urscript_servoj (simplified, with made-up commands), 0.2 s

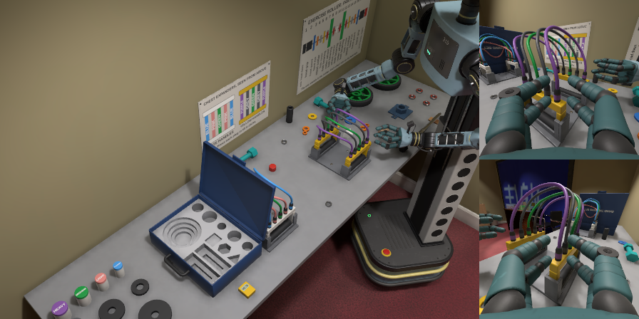R joints -5 12 14 60 108 -90 -36, 381 -194 147, 38 93 3, 92 -38 8, 24, tips 18 -20 131, 19 20 131, -19 20 131, -19 -20 131. L joints -29 7 -51 75 36 59 47, 259 -20 149, 96 -27 4, -27 -96 1, 24, tips 19 20 131, 19 -21 131, -19 -20 131, -19 21 131. Torso joints 862. Base. Camera 1061 1412 1447, -11 -72 -68, -99 15 0
right: servoj([-0.0930, 0.2166, 0.2385, 1.0419, 1.8817, -1.5744, -0.6313])
right: rq_move(200)
right: set_thumb([0.018, -0.020, 0.131])
right: set_index([0.019, 0.020, 0.131])
right: set_middle([-0.019, 0.020, 0.131])
right: set_ring([-0.019, -0.020, 0.131])
left: servoj([-0.5105, 0.1219, -0.8844, 1.3157, 0.6296, 1.0245, 0.8243])
left: rq_move(199)
left: set_thumb([0.019, 0.020, 0.131])
left: set_index([0.019, -0.021, 0.131])
left: set_middle([-0.019, -0.020, 0.131])
left: set_ring([-0.019, 0.021, 0.131])
set_torso([0.862])
set_base([0.000, 0.000, 0.0000])

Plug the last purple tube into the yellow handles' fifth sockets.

right: servoj([-0.1916, 0.2454, 0.2909, 1.2394, 1.9209, -1.5864, -0.5085])
right: rq_move(201)
right: set_middle([-0.019, 0.021, 0.131])
left: servoj([-0.6299, 0.1881, -0.8875, 1.5060, 0.6232, 1.0009, 0.7495])
left: rq_move(200)
left: set_thumb([0.019, 0.021, 0.131])
left: set_middle([-0.019, -0.021, 0.130])
